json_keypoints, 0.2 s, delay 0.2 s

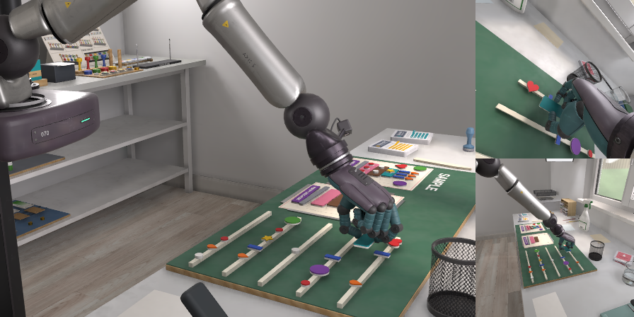R 714 81 793, -2 0 -100, 99 -17 -2, 11, tips 18 27 108, 18 63 109, 7 44 66, -10 40 59, -21 39 53. Camera 870 -883 1216, -36 89 -28, 93 37 -1
{"arm": {"points": [715.6, 80.1, 912.6, 698.3, 83.3, 792.9, 729.2, 78.0, 792.4], "thumb": [17.8, 27.0, 107.8], "index": [18.1, 63.1, 108.6], "middle": [6.7, 43.7, 66.4], "ring": [-9.9, 39.8, 59.0], "little": [-21.3, 39.4, 53.3]}}

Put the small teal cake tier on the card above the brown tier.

{"arm": {"points": [686.7, 199.4, 914.2, 671.3, 201.8, 794.8, 691.0, 198.4, 793.9], "thumb": [17.5, 30.2, 105.6], "index": [18.9, 57.1, 106.4], "middle": [6.7, 44.7, 64.3], "ring": [-9.9, 41.3, 57.5], "little": [-21.2, 40.1, 52.4]}}
